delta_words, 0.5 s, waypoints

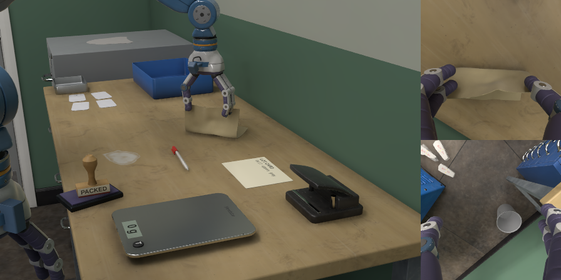R -241 369 517, 0 100 0, 45 0 90, 126, tips 0 -75 146, 12 74 147, -12 74 147. L -18 380 1334, 0 100 0, -89 0 46, 91, tips 0 55 146, 12 -54 147, -12 -54 147. Camera 460, -1 33 94, 100 3 0

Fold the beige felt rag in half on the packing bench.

R right 0 tipaway 0 L right 9 down 20 away 18 tipaway 0 close 1t500500500i500500500m500500501
